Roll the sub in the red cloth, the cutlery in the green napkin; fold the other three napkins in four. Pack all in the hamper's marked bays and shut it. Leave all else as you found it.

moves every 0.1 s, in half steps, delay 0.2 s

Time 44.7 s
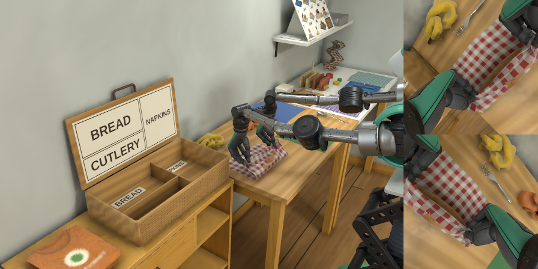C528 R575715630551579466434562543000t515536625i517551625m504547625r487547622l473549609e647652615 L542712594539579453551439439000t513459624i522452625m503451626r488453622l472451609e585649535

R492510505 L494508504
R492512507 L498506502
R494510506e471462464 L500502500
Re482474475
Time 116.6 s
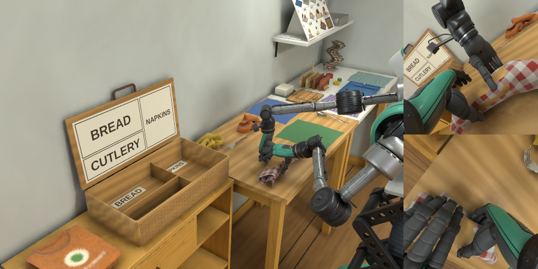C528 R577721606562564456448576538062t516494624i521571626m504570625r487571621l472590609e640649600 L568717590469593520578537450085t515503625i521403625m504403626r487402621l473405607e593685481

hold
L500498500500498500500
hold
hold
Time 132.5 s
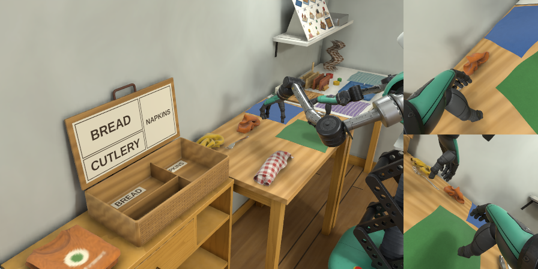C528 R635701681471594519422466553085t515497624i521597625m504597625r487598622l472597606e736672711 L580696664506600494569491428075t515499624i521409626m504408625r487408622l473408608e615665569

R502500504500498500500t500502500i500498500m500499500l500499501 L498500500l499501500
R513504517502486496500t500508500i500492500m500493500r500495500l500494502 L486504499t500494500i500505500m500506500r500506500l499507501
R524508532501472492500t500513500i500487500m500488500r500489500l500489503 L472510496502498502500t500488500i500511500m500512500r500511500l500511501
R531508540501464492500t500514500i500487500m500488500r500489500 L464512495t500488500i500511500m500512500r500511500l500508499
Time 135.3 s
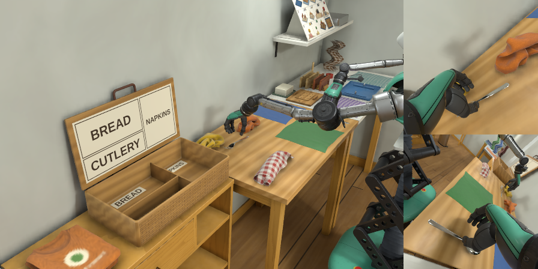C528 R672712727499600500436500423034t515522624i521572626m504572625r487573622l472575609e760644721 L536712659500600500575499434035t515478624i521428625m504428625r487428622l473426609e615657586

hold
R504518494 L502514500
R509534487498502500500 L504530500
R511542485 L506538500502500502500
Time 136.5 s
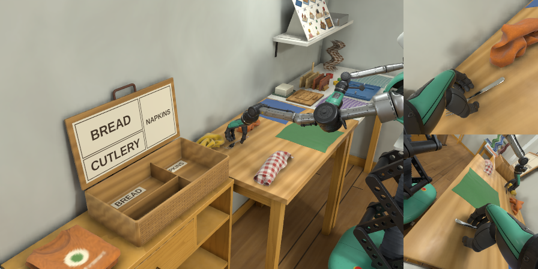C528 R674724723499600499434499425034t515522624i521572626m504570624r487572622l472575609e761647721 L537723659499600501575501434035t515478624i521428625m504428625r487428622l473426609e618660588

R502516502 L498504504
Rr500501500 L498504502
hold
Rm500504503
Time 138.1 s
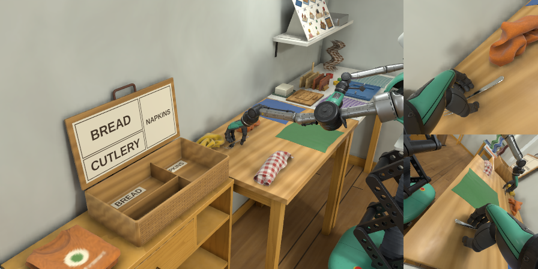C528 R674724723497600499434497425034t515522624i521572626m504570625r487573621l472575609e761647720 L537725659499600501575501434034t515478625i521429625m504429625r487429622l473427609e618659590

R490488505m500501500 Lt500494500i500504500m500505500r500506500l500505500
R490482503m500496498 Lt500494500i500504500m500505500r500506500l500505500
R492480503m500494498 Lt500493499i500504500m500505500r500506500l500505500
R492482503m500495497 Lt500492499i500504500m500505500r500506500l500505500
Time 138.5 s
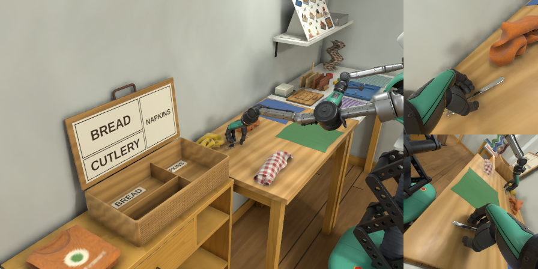C528 R673723724499600499434499425037t515522624i521572626m504577628r487573621l472575609e760647721 L537724660500600500575500434024t515475625i521435625m504437625r487438622l472434609e618659590

R492484505 Li500504500m500505500r500506500l500505500
R490484505 Lt500495500i500504500m500505500r500506499l500505500
R492484503m500499500 Lt500495500i500504500m500505500r500506499l500505500
R492484503 Lt500494500i500505500m500505500l500505500
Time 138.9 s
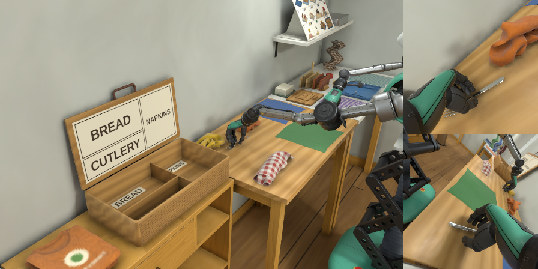C528 R672719725499600499434499425035t515522624i521572626m504572625r487573621l472575609e759647721 L537725660500600500575501434013t515469625i521440625m504443626r487445622l472441609e618659590

R492484503 Lt500493499i500505500m500505499l500505500
R490484505 Lt500492499i500505500r500499500
R492484503 Lt500497499i500505500m500501500
R494488502 Lt501492498i500502499m500501499r501500500l501503500
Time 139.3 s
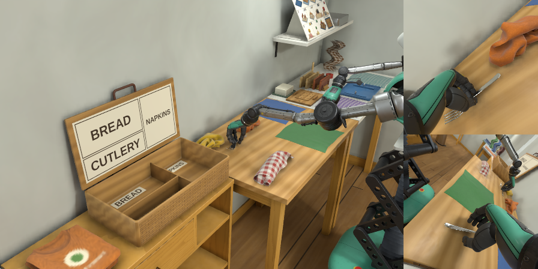C528 R670715725499600499434499425035t515522624i521572626m504572625r487573621l472575609e759646721 L537724660500600501575501434004t515466625i521445626m504448625r487448621l472447609e618659590

R496494500 Lt501487496i500504498m500503499
Lt502482494i500507496m500504498r500502499
hold
Li499508497m500505498l500501500
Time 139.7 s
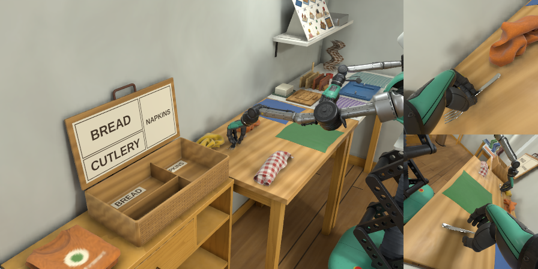C528 R669714725499600499434499425035t515522624i521572626m504572625r487573621l472575609e758646721 L537725660499600500575501434002t515464625i522445625m504448625r487448621l473450609e618659590

R494506500500496500500 Lt501484495
R482516501500486500500 Li499509497
R476522502500480500500
R476524502500478500500
R480522501502478500500e458512499
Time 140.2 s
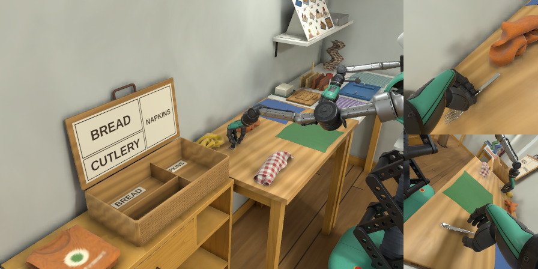C528 R667716725499600499439499421035t515522624i521572626m504572625r487573621l472575609e753648722 L537725660499600501575501434002t515464625i521445626m503448626r487449621l473450609e618659590

R486520501502478500500e462508499
R492518501502482500500e470506498
R496518500
R498516500
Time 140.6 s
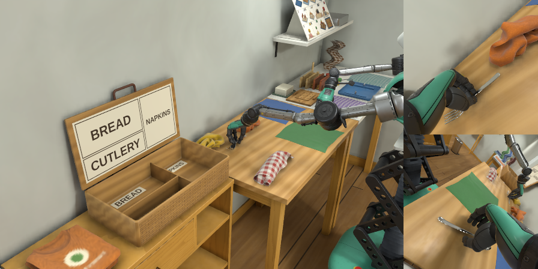C528 R664721726499600499453499412035t515522624i521572626m504572625r487573621l472575609e745650721 L537725660499600500575501434002t515464625i521445625m503448626r487449621l473450609e618659590

R500514500
R500512500 Lt500485495m501506497
R500512500
hold
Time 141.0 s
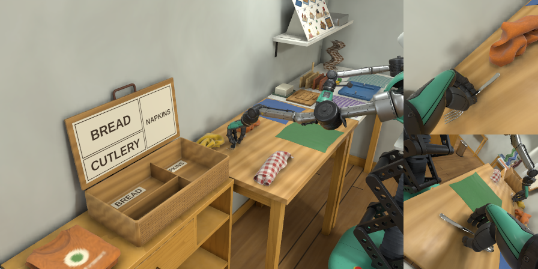C528 R663724726499600499454499411035t515522624i521572626m504572625r487573621l472575609e744652721 L537725660499600501575501434002t515464625i521445625m503448626r487449621l473450609e618658590

hold
R498502500
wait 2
Rt500504500i500495500m500495500r500495500l500495500 L500498500
L502492500
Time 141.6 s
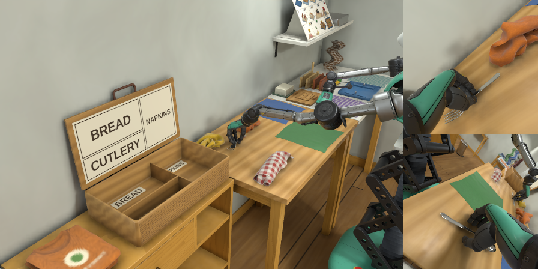C528 R663725726499600500454499411035t515522624i521572626m504572625r487573621l472575609e744652721 L537725660499600501575501434002t515464625i521445625m504448626r487449621l473450609e618658590

Ri500494500m500495500r500495500l500495500 L502484500
Rt499504500i500494500m500495500r500495500l500495500 L502480498
Rt499504500i500494500m500495500r500495500l500495500 L502476498
Rt499504500i500494500m500495500r500495500l500495500 L504474498
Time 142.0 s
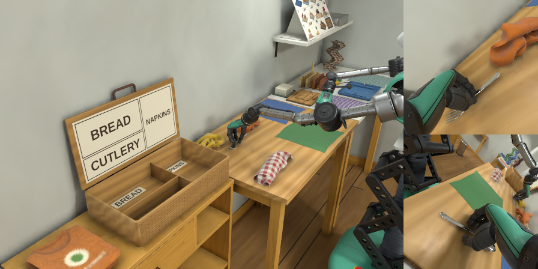C528 R663725726500600500454499411027t516524624i521566626m504566625r487567621l472569609e744652721 L537723659499600501575501434002t515464625i521445625m504448626r487449621l473450609e617660587

Rt500505500i500494500m500495500r500495500l500494500 L516466505
Rt500505500i500494500m500495500r500495500l500494500 L533460508500502500500
Rt500506500i500493500m500495500r500495500l500494500 L553454514e492514452
Rt500505500i500492499m500495500r500495500l501494500 L570452519500502498500
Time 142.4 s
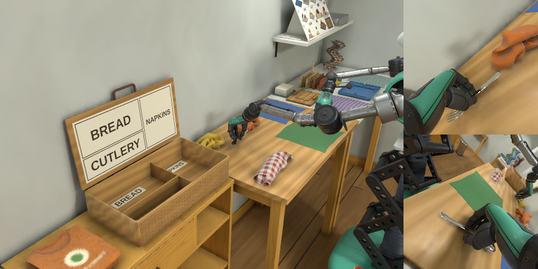C528 R663725726499600499454499411016t515529625i521559626m504559625r487560622l472562609e744652721 L539716660499600501575501434002t515464625i521445625m504448626r487449621l473450609e616662581

Rt500505500i500493499m500494500r500495500l501494500 L580460522t499485495
Rt500506500r500495500 L582470522498502498500
Rt500504499i500497499m500500499r500493500l500495500 L584484522
Rt501508497i499494497m501499498 L586496520500504498500
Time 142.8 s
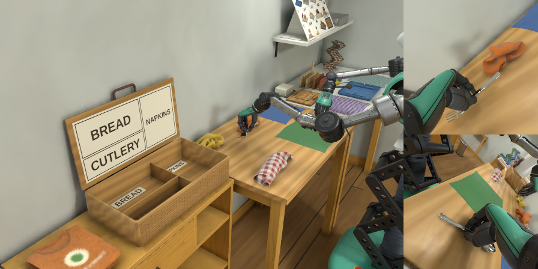C528 R663725726499600499454499411003t515534625i521553626m504553626r487554622l473554610e744652721 L554708663499600501575501433002t514464625i521445625m504448626r487449621l473450609e616665573

Rt502513495i499491496m501498498 L588502520
Rt502513495i499494497 L594504519500504498500
Ri500494498r500499500l500499500 L600504521
Rt501509497m500499500 L604504518498504500500
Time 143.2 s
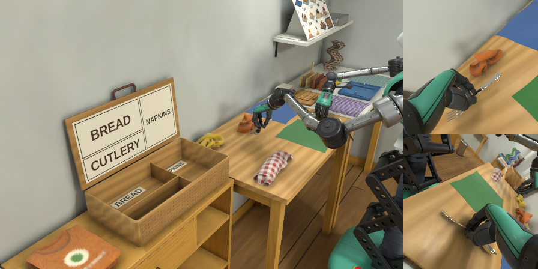C528 R663725726500600499454499411000t515540623i521549624m504551624r487548622l472550610e744652721 L574706668499600501573501432002t514464625i521445625m504448626r487449621l473450609e618670570

Rt500495502i500503501m499501502r500503500l500503500 L606504518e512518501
Rt500499501i499500500m500502501r500499500l500500499 L606506518500504498500e512518505
Rt501505499i499498499m500501500r500499500l500499500 L604506518e515520511
Rt502512496i499493497m500498498l500501500 L602506519e519520517
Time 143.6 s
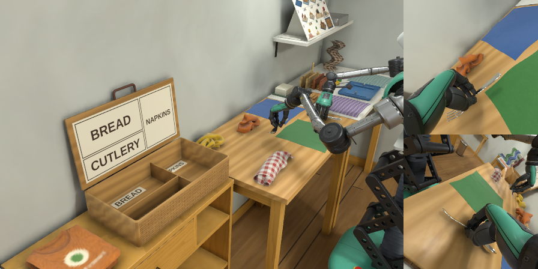C528 R663725726499600499454499411000t515539623i521550625m504551625r487549622l472551609e744652721 L593707671499600501572502431002t514464625i521445625m504448626r487449621l473450609e621674570

Rt502512496m500497499l500499500 L599508517498504500500
L593508513t501485495m501507496
L587510512
Ri500492497 L577508510500502498500
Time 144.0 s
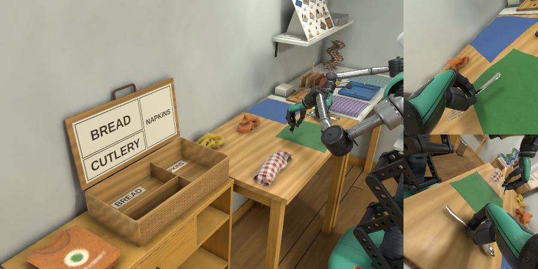C528 R663725726499600499454499411000t515542623i520550625m504550624r487547622l472549609e744652721 L616709675499600501570501429002t514464625i521445625m504448626r487449621l473450609e626678573

L565510507500504498500
L557510506
L548514504
L544520503
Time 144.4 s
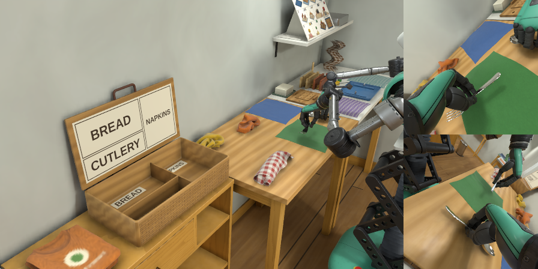C528 R663725726499600499454499411000t515542623i521550625m504550624r487547622l472549609e744652721 L630711677500600501569501428002t514464625i521445625m504448626r487449621l473450609e630682576

L536528501
L532532500
L524532500
L516530501e504506500
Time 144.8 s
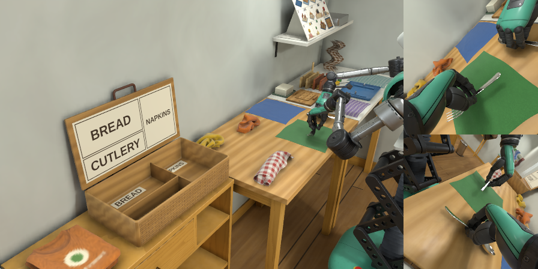C528 R663725726499600499454499411000t515542623i521550625m504550624r487547622l472549609e744652721 L638715677500600501569501428002t514464625i521445625m504448626r487449621l473450609e633685577

L508526499
L502522498
L500516500
L500514500
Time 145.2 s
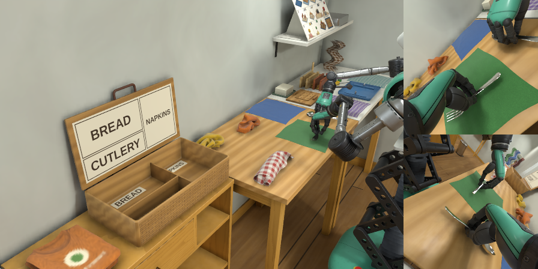C528 R663725726499600499454499411000t515542623i521550625m504550624r487547622l472549609e744652721 L641722677500600501569501428002t514464625i521445625m504448626r487449621l473450609e634686577

L500510500
hold
hold
Lt501488496i499506497m500505497
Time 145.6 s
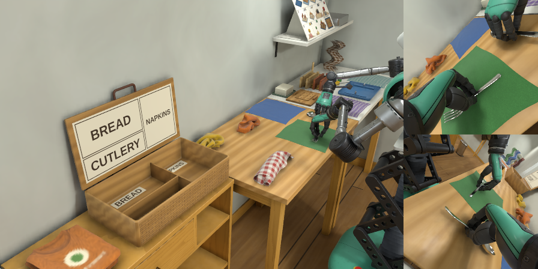C528 R663725726499600499454499411000t515542623i521550625m504550624r487547622l472549609e744652721 L641724677499600501569501428002t515464625i521445625m504448625r487449620l473450609e635686576

Lt500496499i500502499m500502499
Lt500501500i500499500m500499500
Lt500501500i500499500m500499500r500498500l500498500
Lt500502500i500498500m500498500r500497500l500497500
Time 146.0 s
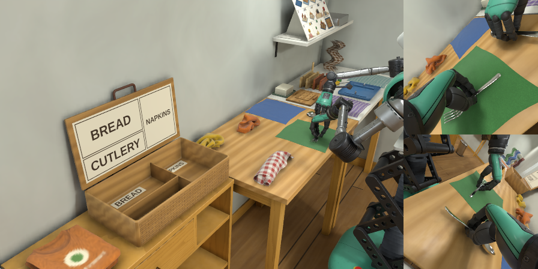C528 R663725726499600499454499411000t515542623i521550625m504550624r487547622l472549609e744652721 L641724677499600501569501428005t515466625i521444625m504447625r487449620l473450609e635686576

Lt500502500i500498500m500498500r500497500l500497500
Lt500506500i500495500m500492500r500493500l499493500
Lt500512500i500490500m500487500r500491500l500483500
Lt500518499i500486500m500487500r500487501l500481500
Lt500518499i500487500m500489500r500489501
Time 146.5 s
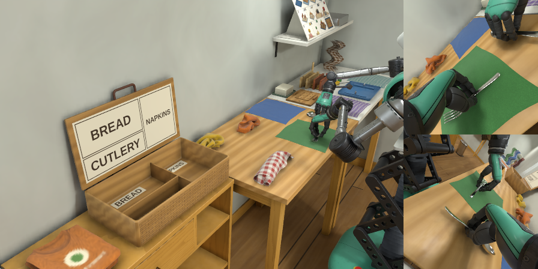C528 R663725726499600499454499411000t515542623i521550625m504550624r487547622l472549609e744652721 L641724677500600501569501428015t515469624i521438625m504439625r487441620l472440609e635686576

Li500491500m500491500r500491501l500493500
Lt500500501i500494500
Lt500494501m500496500
Lr500499500
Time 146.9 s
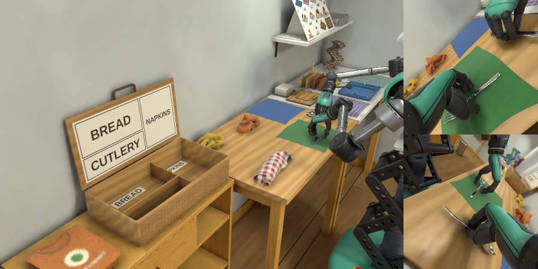C528 R663725726499600499454499411000t515542623i521550625m504550624r487547622l472549609e744652721 L641724677500600501569501428044t515485624i521426625m504427625r487429622l472426609e635686576

Lt501493499i500501500m500501500r500502500l500503500
Lt501490499i500505500m500503500
Lt501486497i500508499m500505499
Lt501488497i500508499m500505499r500502500l500502500
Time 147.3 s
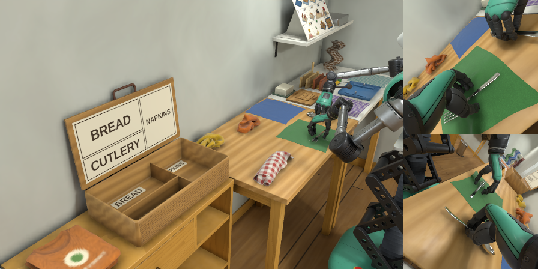C528 R663725726499600499454499411000t515542623i521550625m504550624r487547622l472549609e744652721 L641724677500600501569501428035t515477624i521426625m504427625r487430622l472428609e635686576

L500498500t500493499m500504500r500503500l500503500
R500498500 L500488500t500500501i500501501r500504500l500503500
R500494500 L500474500t500503502r500504500l500503500
R500490500 L500464500t499512502i500495501m500496501r500495500l500495500
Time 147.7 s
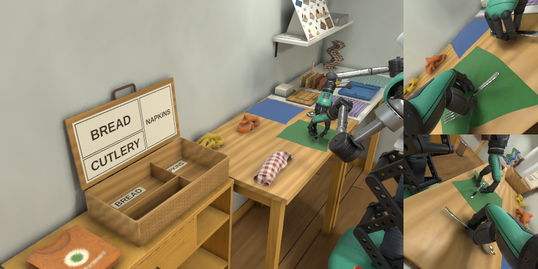C528 R663725726499600499454499411000t515542623i521550625m504550624r487547622l472549609e744652721 L641723677500600501569501428019t516466622i521433624m504432625r487433622l472431609e634686576

R500488500 L500460498r500493500
R500488500 L495464488
R500490500 L488470473
R500492498 L476476452
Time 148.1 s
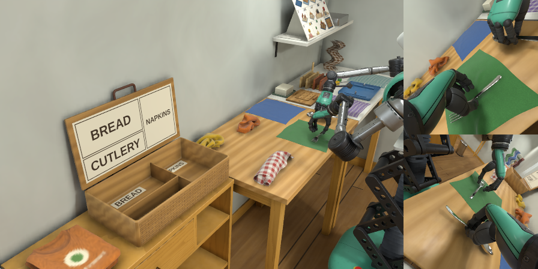C528 R663724726499600499454499411000t515542623i521550625m504550624r487547622l472549609e744652721 L641717677500600501569501428033t515476624i521429625m504428625r487429622l472427609e633685577

R500492496 L469478434e475486436
R498492496 L462480421e472480420
R498494496 L459480413
R498496494 L457486413
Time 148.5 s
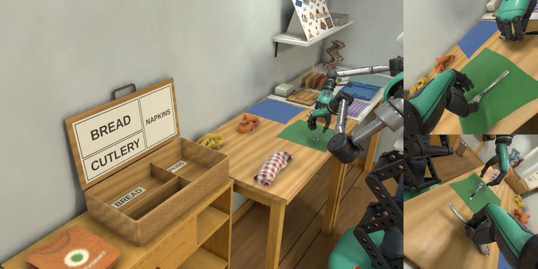C528 R663722726499600499454499411000t515542623i521550625m504550624r487547622l472549609e745651721 L635712666499600501569501428035t515478624i521428625m504428625r487427622l472426609e628682564

R498494496 L458488417498502500500
R498492496500506500500 L460492423498504500500
R498492494498510500500 L463492429498506500500
R495492490498514500500t501506498i499495498 L461494431498506498500
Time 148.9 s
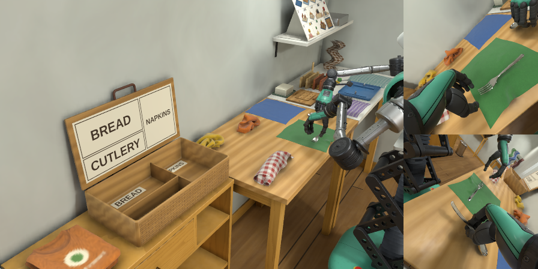C528 R662721725499600499454499411000t515542623i521550625m504550624r487547622l472549609e745651721 L626709648499600501568501427035t515478624i521428625m504428625r487427622l472426609e625676545

R493492488500514500500t501502499i499497499m500501500 L461494431500508498500
R493494488500514500500 L459498431500508498500
R493494488500514500500r500503500l500504500 L461498435500506500500
R495496492 L475498460
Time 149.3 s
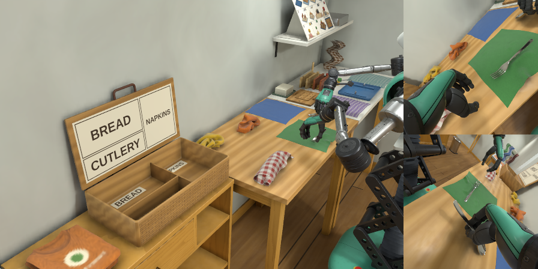C528 R661719723500600499444499417000t514540623i521550625m504551624r487547622l472549609e747650721 L617708632500600500564500423035t515478624i521428625m504428625r487427622l472426609e625665527

hold
L500500500
Rt501504499i500496499 L500500500498500500500
R500498500
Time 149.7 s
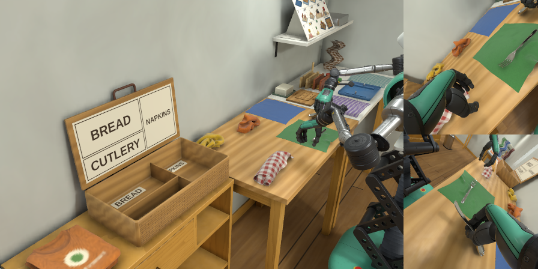C528 R661719722500600499441499419000t514540623i520550625m504551624r487550622l472553609e748650722 L614707627500600501563501422035t515478624i521428625m504428625r487427622l472426609e626659521

Rm500499500r500498500l500499500
Rt501505499r500497500l500496500
hold
Ri500495498
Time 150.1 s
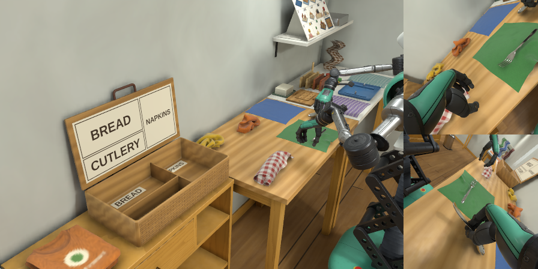C528 R660719722500600499441499419000t514540623i521550625m504550624r487549622l472551609e748650722 L614707627500600500563500422035t515478624i521428625m504428625r487427622l472426609e626659522

Rt502507498m500499500
hold
Rt502508498i499494498r501498499
hold
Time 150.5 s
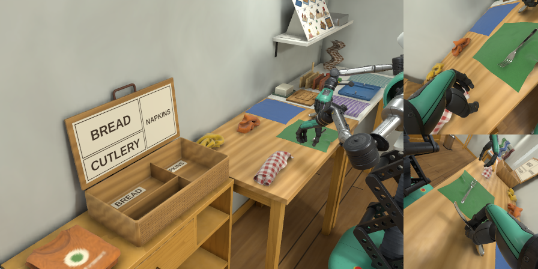C528 R660719722500600499441499419000t515541624i521550625m504550624r487548622l472549609e748650722 L614707627500600500563500422035t515478624i521428625m504428625r487427622l472426609e626659522

Rm500498499
R500504500t501508497i499493497
R500512500
R502518498t502509497
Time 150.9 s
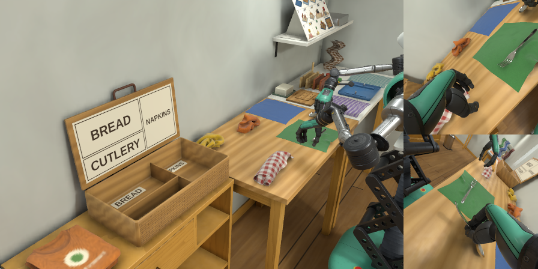C528 R660719722500600499441499419000t515541624i521549625m504549624r488547622l472549609e748650721 L614707627500600500563500422035t515478624i521428625m504428625r487427622l472426609e626659522

R502518498
R502518498
R500520500e496500500
R500516500 Le496490498
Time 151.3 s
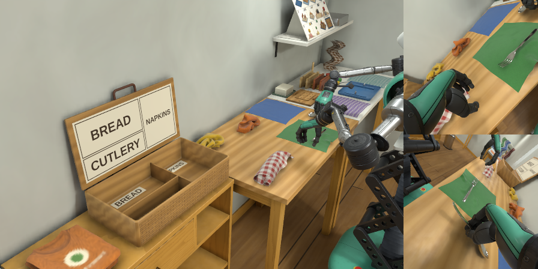C528 R661722722500600499441499419000t514541624i521550625m504549624r488546621l472549609e747651721 L614707627500600500563500422035t515478624i521428625m504428625r487427622l472426609e626659522

R500506500
Rt502509497
hold
Ri499492497m500498499
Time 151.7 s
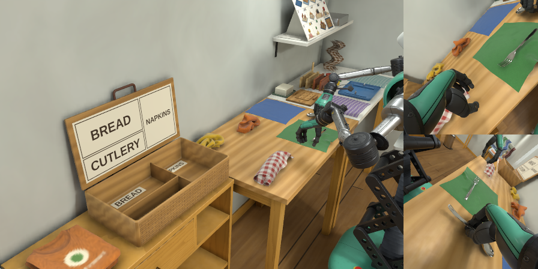C528 R661725722500600499441499419000t514542624i521550625m504549624r488546621l472549609e747651721 L614707627500600500563500422035t515478624i521428625m504428625r487427622l472426609e625658522

Rt502507497i499495498m500501500r500502500l500502501
Rt501495500i500507501m500509501r499508500l498511502
Rt501482501i500517501m499522503r499526503l499522501
Rt501478501i501522500m500522501r499528502l500524499
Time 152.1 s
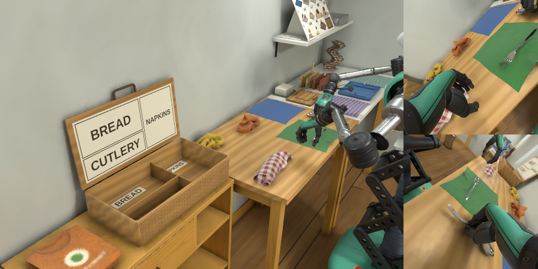C528 R661725721500600499441499419000t514541623i521551626m504552624r488549621l471553610e747651721 L614707627500600500563500422035t515478624i521428625m504428625r487427622l472426609e625658522

Ri500517499m500513499r501518499l502515499
Ri500510499m501506499l502507499
Ri499503500
hold
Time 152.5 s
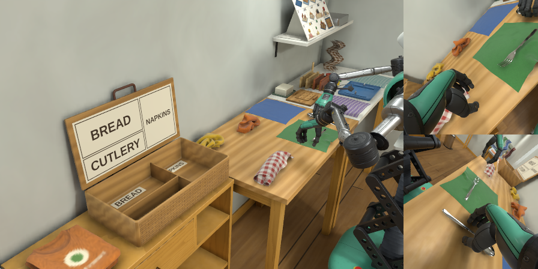C528 R661725721500600499441499419038t515520624i521573625m504573625r488575622l472576610e747651721 L614707627500600500563500422035t515478624i521428625m504428625r487427622l472426609e625658522

hold
Rr500499500
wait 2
R494500504500504500500
R490498507500506500500
R487498509500508500500
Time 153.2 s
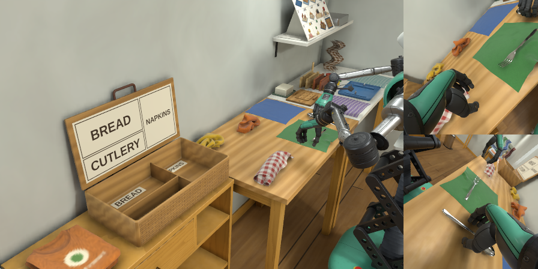C528 R660725722500600499440499420040t515519624i521574626m504574625r488575621l473577610e747651721 L614707627500600500563500422035t515478624i521428625m504428625r487427622l472426609e625658522

R487498511500508500500
R487498511500508500500
R489498509500506502500
R492498505500504502500
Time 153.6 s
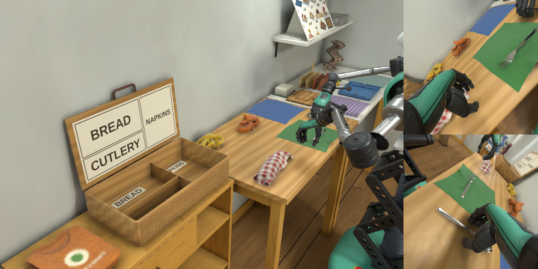C528 R658725724500600499436499423040t515519624i521574626m504574625r488575621l473577610e745651721 L614707627500600500563500422035t515478624i521428625m504428625r487427622l472426609e625658522

R498500500500502500500
hold
hold
Rt500506500i501496500m500496500
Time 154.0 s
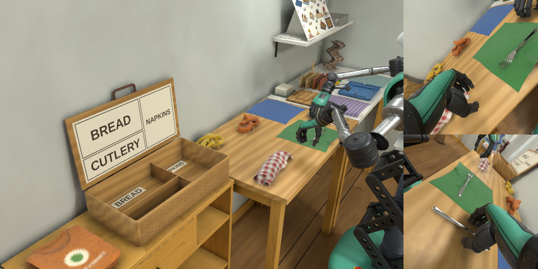C528 R657725724499600499435499424040t515519624i521574626m504574625r488575621l473577610e744652721 L614707627500600500563500422035t515478624i521428625m504428625r487427622l472426609e625658522

Rt499505501i502497501m499497501
Rt499505501i502497501m499497501
Rt500506501i501497501m499497501
Rt501508500m500497501
Rt501508499i499497500m500497500
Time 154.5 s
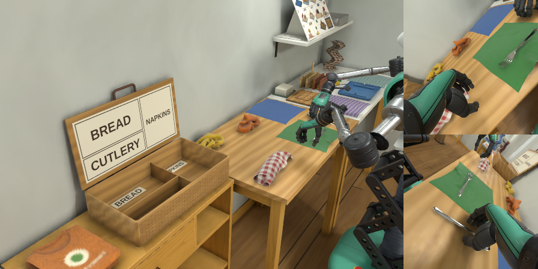C528 R657725724499600499435499424031t515524625i523571627m503571626r488575621l473577610e744652721 L614707627500600500563500422035t515478624i521428625m504428625r487427622l472426609e625658522

Rt501509499i499497500m500496500
Rt501508499i500497500m500496500
Rt501508499i500497500m500496500
Ri500496499m500495499
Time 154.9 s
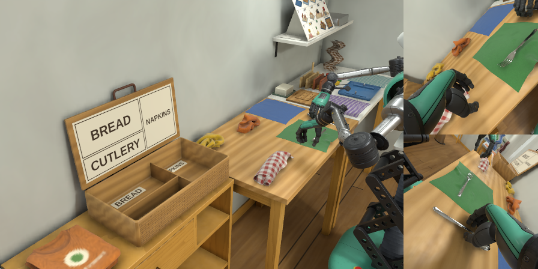C528 R657725724499600499435499424016t516535624i522567627m503566627r488575621l473577610e744652721 L614707627500600500563500422035t515478624i521428625m504428625r487427622l472426609e625658522

Ri500496500m500495499
Ri500496500m501495499
Ri499496499m501495499
Ri499494498m500495498
